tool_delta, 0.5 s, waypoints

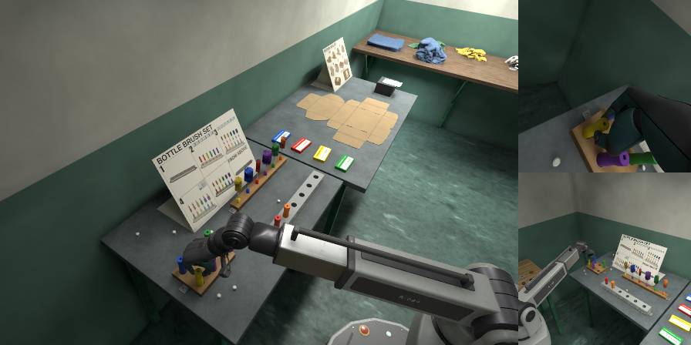R -128 789 443, 1 100 0, -99 0 14, 4, tips 15 32 122, 16 65 122, 6 36 86, -9 31 78, -18 32 70. Base. Camera 874, 4 66 75, 100 -6 0

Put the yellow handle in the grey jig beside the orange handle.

R499499469500500500496t502516494i503481495m500497492r501498493l502498492 B500500500
